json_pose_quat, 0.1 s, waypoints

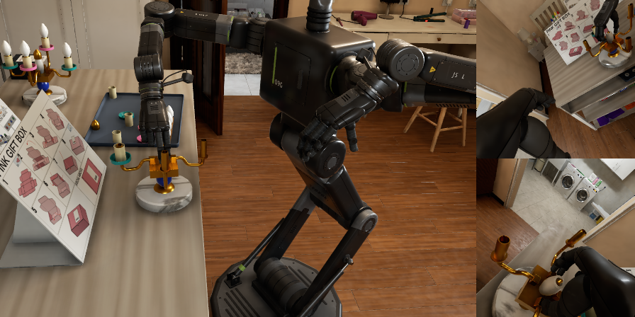R 424 -74 1014, -2 3 -100, 34 94 3, 48, tips 15 15 125, 23 78 126, 6 78 125, -10 41 65, -22 40 59. L 236 341 1183, 1 0 -100, -94 34 -1, 96, tips 15 12 123, 21 -106 124, 4 -106 125, -13 -107 122, -28 -104 102. Base. Camera 858 912 1652, -49 -70 -52, -84 54 5
{"right": {"position": [0.424, -0.074, 1.014], "rotation": [0.011, -0.171, -0.985, -0.015], "gripper": 0.048, "thumb": [0.015, 0.015, 0.125], "index": [0.023, 0.078, 0.126], "middle": [0.006, 0.078, 0.125], "ring": [-0.010, 0.041, 0.065], "little": [-0.022, 0.040, 0.059]}, "left": {"position": [0.236, 0.341, 1.183], "rotation": [0.002, -0.577, 0.817, -0.002], "gripper": 0.096, "thumb": [0.015, 0.012, 0.123], "index": [0.021, -0.106, 0.124], "middle": [0.004, -0.106, 0.125], "ring": [-0.013, -0.107, 0.122], "little": [-0.028, -0.104, 0.102]}, "base": [0.000, 0.000, 0.000]}

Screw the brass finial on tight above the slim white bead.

{"right": {"position": [0.424, -0.074, 1.044], "gripper": 0.047, "thumb": [0.015, 0.016, 0.125], "ring": [-0.010, 0.041, 0.066]}, "left": {"rotation": [0.001, -0.578, 0.816, -0.002]}, "base": [0.000, -0.001, 0.000]}
